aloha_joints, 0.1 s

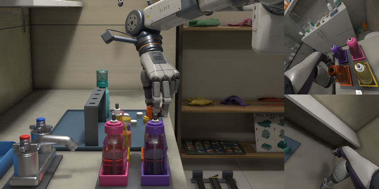R joints 83 50 -50 105 -115 100 -137, 569 -258 393, 0 0 -100, 100 0 0, 96, tips 15 -12 123, 21 106 124, 4 106 125, -13 107 122, -28 104 102. L joints 103 73 -121 113 75 -107 162, 388 461 138, 0 0 -100, 54 -84 0, 30, tips 15 -24 124, 24 -70 125, 6 -68 125, -10 -43 56, -22 -42 51. Torso joints 718. Base. Camera 244 1483 377, 16 -97 -19, -99 -17 0
[1.798, 1.272, -2.106, 1.978, 1.312, -1.872, 2.836, 0.31, 0.015, -0.024, 0.124, 0.024, -0.070, 0.125, 0.006, -0.068, 0.125, -0.010, -0.043, 0.056, -0.022, -0.042, 0.051, 1.453, 0.877, -0.869, 1.838, -2.001, 1.746, -2.387, 1.00, 0.015, -0.012, 0.123, 0.021, 0.106, 0.124, 0.004, 0.106, 0.125, -0.013, 0.107, 0.122, -0.028, 0.104, 0.102, 0.718, 0.000, 0.000, 0.000]

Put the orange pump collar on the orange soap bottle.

[1.797, 1.274, -2.109, 1.984, 1.301, -1.867, 2.824, 0.16, 0.019, -0.053, 0.114, 0.022, -0.052, 0.120, 0.006, -0.055, 0.120, -0.010, -0.043, 0.056, -0.021, -0.041, 0.051, 1.453, 0.877, -0.869, 1.838, -2.001, 1.746, -2.388, 1.00, 0.015, -0.012, 0.123, 0.021, 0.106, 0.124, 0.004, 0.106, 0.125, -0.013, 0.107, 0.122, -0.028, 0.104, 0.102, 0.718, 0.000, 0.000, 0.000]
